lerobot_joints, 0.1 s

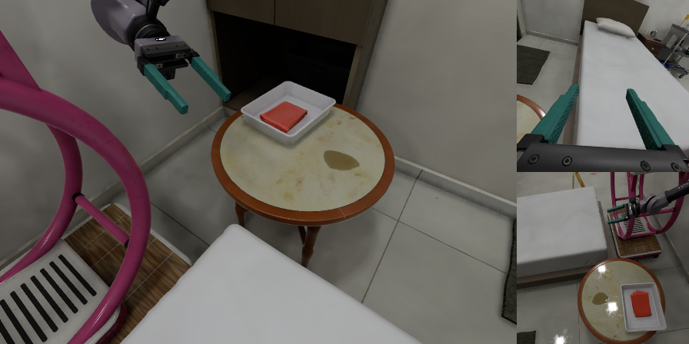R joints -42 92 -39 133 -60 18 -10, 468 -353 834, -19 -93 -31, -97 14 19, 73. Camera 221 -648 1065, 54 41 -73, 59 -81 -2
{"j1.pos": -42.5, "j2.pos": 91.7, "j3.pos": -39.1, "j4.pos": 132.5, "j5.pos": -60.5, "j6.pos": 17.9, "j7.pos": -10.2, "grip.pos": 91}

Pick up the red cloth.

{"j1.pos": -47.4, "j2.pos": 95.0, "j3.pos": -41.8, "j4.pos": 129.5, "j5.pos": -63.3, "j6.pos": 10.4, "j7.pos": -7.6, "grip.pos": 91}
